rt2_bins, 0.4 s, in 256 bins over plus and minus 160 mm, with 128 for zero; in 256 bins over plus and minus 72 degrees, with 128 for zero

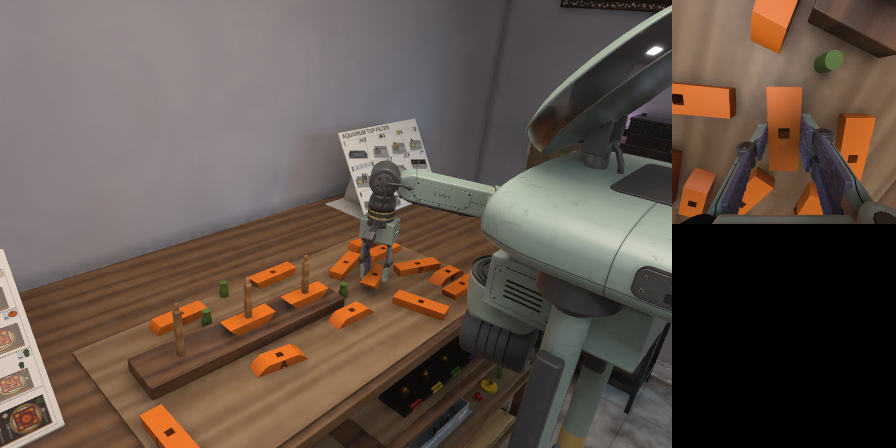R 626 -160 50, 0 0 -100, 94 35 0, 37. Base. Camera -35 686 654, 63 -66 -41, -71 -71 6

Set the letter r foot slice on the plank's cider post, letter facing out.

0 132 169 195 128 128 124 197 128 128 128
